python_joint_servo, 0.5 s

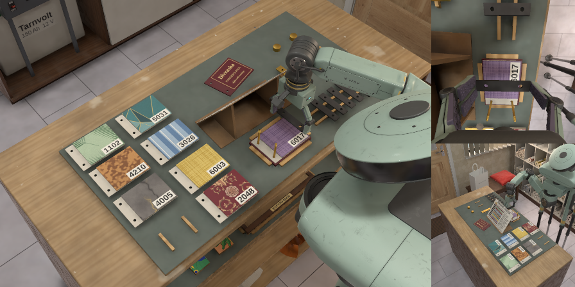R joints 107 107 -70 124 -66 96 -64, 502 -242 94, 1 -1 -100, -100 10 -1, 99. Torso joints 601. Base. Camera 31 569 1198, 41 -44 -80, -74 -68 -1
arm.servo_j([1.871, 1.866, -1.223, 2.158, -1.147, 1.681, -1.111])
arm.gripper.move(0.099)
torso.move(0.601)
base.move(0.000, 0.000, 0.000)

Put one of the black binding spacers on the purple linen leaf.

arm.servo_j([1.733, 1.926, -1.168, 2.258, -1.051, 1.633, -0.859])
arm.gripper.move(0.090)
